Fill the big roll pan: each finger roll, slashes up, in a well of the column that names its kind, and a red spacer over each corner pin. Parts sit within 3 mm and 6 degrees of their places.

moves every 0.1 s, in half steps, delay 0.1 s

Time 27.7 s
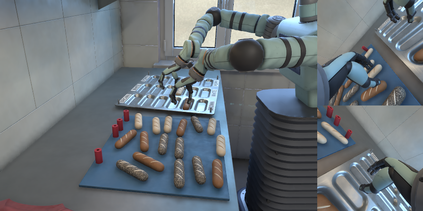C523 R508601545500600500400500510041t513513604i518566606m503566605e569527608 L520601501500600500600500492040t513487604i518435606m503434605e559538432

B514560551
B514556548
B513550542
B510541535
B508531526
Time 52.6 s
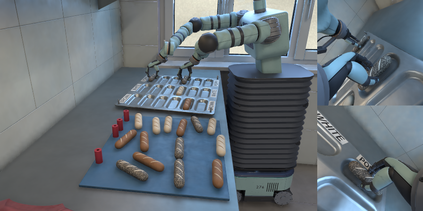C523 R488619651500600501404499528027t513518605i518557606m504558605e557547697 L536619638500600500597500474026t513481605i518443606m503443605e555552560

R502502500t500499500i500501500m500501500 L502502500t500501500i500499500m500499500
R502498500t500499500i500502500m500502500 Lt500501500i500498500m500498500
R504496500t500498500i500502500m500503501 L502496500t500502500i500497500m500497500
R502494500i500502500m500503501 L502494500t500503500i500497500m500497500
R502490500t500499500m500503501 L502490500t500502500
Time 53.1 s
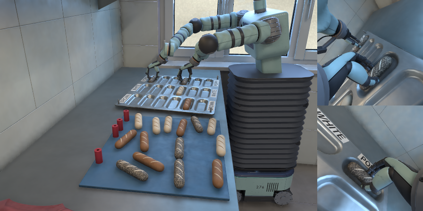C523 R488620650499600501404499528029t513517605i518559606m503559605e557548697 L536620638500600500597500474030t513483605i518441606m503441605e555553560

R502474500t500496500i500507500m500508500 L502474500t500505500i500493500m500493500
R502454502m500506500 L502456500t500503500i500494500
R504438502e499462508 L502440500i500496500
R504428500e499456506 L502430502
R504434500 L504438502
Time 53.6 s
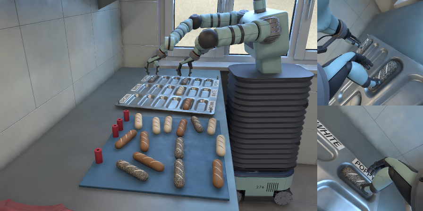C523 R488610651499600501404499527040t513513605i518566606m503566605e557542699 L536609638500600500597501474040t513487605i518434606m503434606e555547559

R504450500 L502454500
R502472500 L502472500
hold
hold
hold
